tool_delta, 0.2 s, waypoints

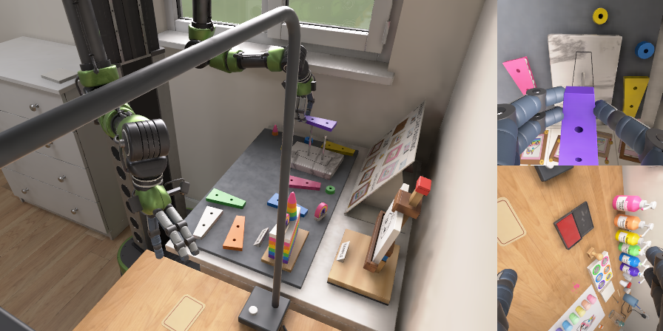R -156 579 494, 35 76 -55, 58 -64 -51, 126, tips 0 -75 146, 12 74 147, -12 74 147. L 204 635 1171, 9 99 -11, 57 4 82, 26, tips 0 21 143, 12 -22 145, -12 -23 146. Base. Camera 835, 0 59 81, 100 0 0

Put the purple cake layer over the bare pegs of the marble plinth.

R500500500i500500500m500500500 L501500509500500500485t500480492i500517494m500519493 B500500500
